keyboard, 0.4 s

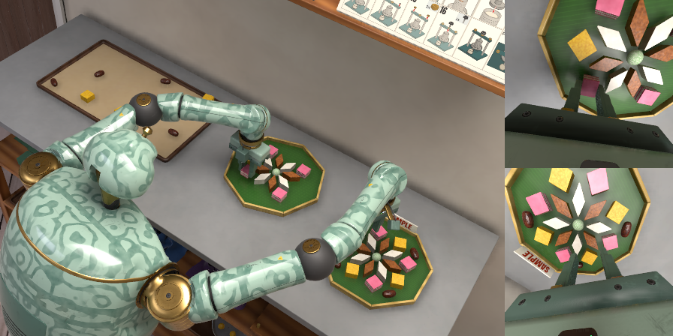R 407 1285 954, 0 100 0, -88 0 -48, 40. L 88 1335 1190, -1 100 1, 80 2 -61, 26. Base. Camera 1377, 6 74 67, 100 -8 0

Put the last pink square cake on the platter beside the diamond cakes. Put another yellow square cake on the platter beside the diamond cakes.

L> f13 z15
